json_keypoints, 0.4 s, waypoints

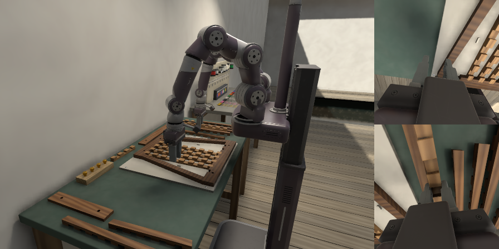R 419 -208 64, 1 -1 -100, 0 -100 1, 22. L 311 389 131, 0 0 -100, 0 -100 0, 34. Base. Camera -57 1148 566, 36 -87 -33, -92 -39 1
{"right": {"points": [417.8, -206.4, 183.6, 418.6, -186.8, 63.4, 418.8, -228.4, 63.8]}, "left": {"points": [311.1, 389.7, 251.3, 311.2, 362.6, 131.4, 311.1, 416.3, 131.3]}, "base": [0.0, 0.0, 0.000]}

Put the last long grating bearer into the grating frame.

{"right": {"points": [393.4, -38.6, 200.6, 393.6, -39.2, 80.2, 393.6, -59.1, 81.9]}, "left": {"points": [311.2, 390.9, 250.9, 311.4, 363.6, 131.0, 311.3, 417.3, 130.8]}}
